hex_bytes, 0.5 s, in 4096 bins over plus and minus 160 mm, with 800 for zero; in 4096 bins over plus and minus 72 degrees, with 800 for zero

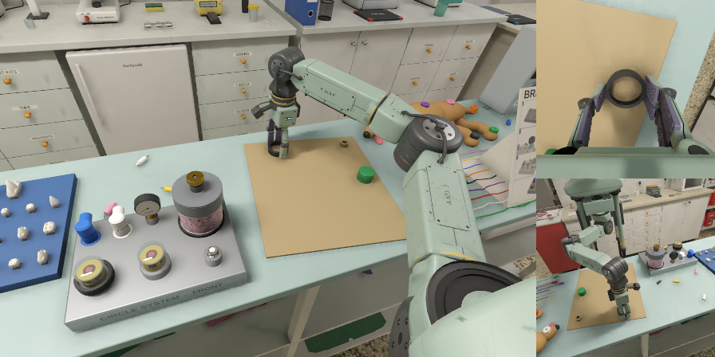R 60 533 696, 0 100 0, -33 0 94, 59. Base. Camera 558, 4 69 72, 100 -5 0

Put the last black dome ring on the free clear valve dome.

83F7C86BF8018017DD91A800800800
